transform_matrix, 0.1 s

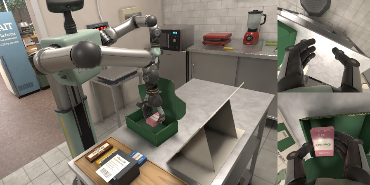R 540 -71 972, 1 1 -100, -91 42 -1, 51, tips 0 -35 145, 23 33 147, 0 33 147, -23 33 147. L 401 334 1086, -1 -17 -99, 0 99 -17, 46, tips 0 33 145, 23 -31 146, 0 -31 147, -23 -31 146. Base. Camera 854 -800 1516, -42 79 -44, 90 42 -11
right matrix: -0.419 -0.908 0.010 0.540 -0.908 0.419 0.007 -0.071 -0.011 -0.006 -1.000 0.972; gripper: 0.051; thumb: 0.000 -0.035 0.145; index: 0.023 0.033 0.147; middle: 0.000 0.033 0.147; ring: -0.023 0.033 0.147
left matrix: -1.000 -0.003 -0.008 0.401 -0.002 0.986 -0.167 0.334 0.009 -0.167 -0.986 1.086; gripper: 0.046; thumb: 0.000 0.033 0.145; index: 0.023 -0.031 0.146; middle: 0.000 -0.031 0.147; ring: -0.023 -0.031 0.146
base: 0.000 0.000 0.000

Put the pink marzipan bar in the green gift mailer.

right matrix: -0.419 -0.908 0.010 0.540 -0.908 0.419 0.006 -0.066 -0.010 -0.006 -1.000 0.962; gripper: 0.036; thumb: 0.000 -0.024 0.143; index: 0.023 0.026 0.146; middle: 0.000 0.028 0.146; ring: -0.023 0.026 0.146
left matrix: -1.000 -0.003 -0.008 0.401 -0.002 0.986 -0.167 0.334 0.009 -0.167 -0.986 1.085; thumb: 0.000 0.033 0.146; index: 0.023 -0.030 0.146; middle: 0.000 -0.031 0.146
